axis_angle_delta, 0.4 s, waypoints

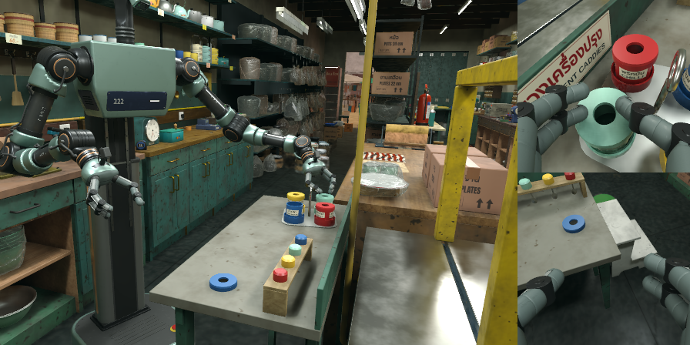R 521 -270 165, 81 12 -58, 14 -99 0, 74, tips 0 -46 146, 12 45 146, -12 45 147. L 626 460 93, 74 -38 -55, -54 -83 -15, 24, tips 0 20 143, 12 -21 145, -12 -22 145. Base. Camera 1362 -679 461, -67 71 -23, 72 69 3

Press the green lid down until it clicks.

right position: -0.1 -0.1 0.0; gripper: 7.5; thumb: 0.0 -0.1 0.0; index: 0.0 0.0 0.0; middle: 0.0 0.0 0.0
left position: -0.3 -0.1 -2.3; rotation: -0.19 -0.92 -0.33 0.7; gripper: 3.5; thumb: 0.0 0.7 0.2; index: 0.0 -0.4 0.2; middle: 0.0 -0.3 0.2
base: 0.0 0.0 0.0
